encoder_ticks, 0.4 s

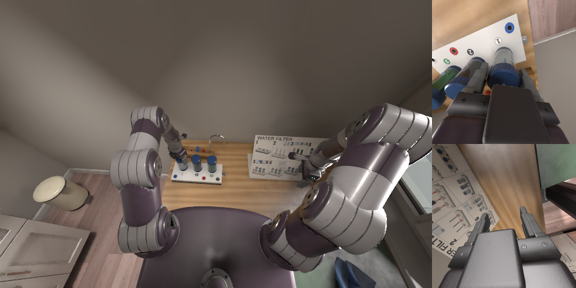R joints 33 12 35 108 0 25 69, 329 -365 280, 0 0 -100, -98 22 0, 68. L joints 9 45 34 79 0 22 140, 468 250 142, 0 0 -100, 51 86 0, 68. Torso joints 871. Base. Camera 16 4 938, 59 4 -81, 7 -100 0
2428,2182,2441,3280,2052,2333,2830,68,2146,2558,2437,2942,2051,2299,3644,68,871,0,0,2048

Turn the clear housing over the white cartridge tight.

2429,2182,2441,3280,2052,2333,2830,68,2146,2556,2439,2945,2052,2293,3654,52,871,0,0,2048
